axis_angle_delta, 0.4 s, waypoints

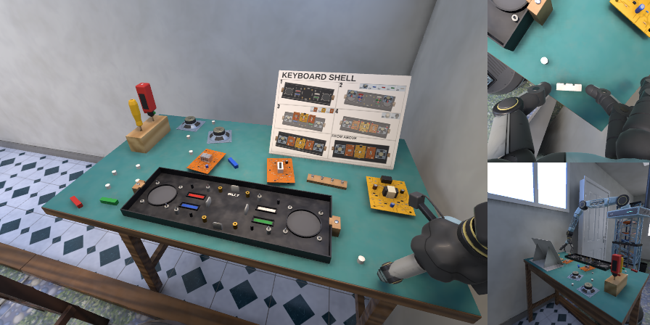R 471 -558 41, 23 23 -95, 72 -69 0, 64, tips 0 -45 176, 30 124 157, 0 43 178, -30 124 157. Base. Camera 87 -413 523, 69 41 -60, 48 -88 -4

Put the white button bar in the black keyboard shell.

position: -0.3 -0.4 -1.8; rotation: 0.72 -0.69 -0.06 5.1; gripper: 6.5; thumb: 0.0 0.0 0.0; index: 0.0 0.0 0.0; middle: 0.0 0.0 0.0; ring: 0.0 0.0 0.0
base: 0.0 0.0 0.0
